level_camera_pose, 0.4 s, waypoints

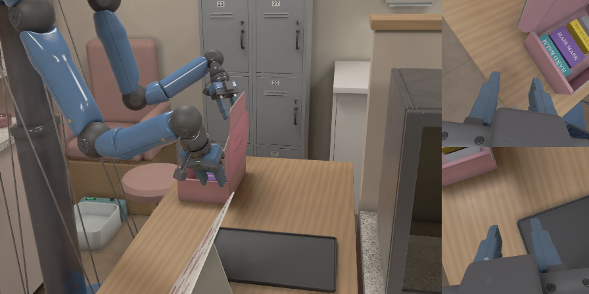R -40 565 1165, 23 88 42, 92 -6 -38, 40. L 19 564 1687, 27 80 -54, -84 -8 -54, 40. Base. Camera 730, -1 38 93, 100 3 0
R490641541523588542592494462040 L505641672527580446416492446040 B500500500

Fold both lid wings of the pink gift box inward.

R493627556532568566589502455040 L514634665509572431402494480040
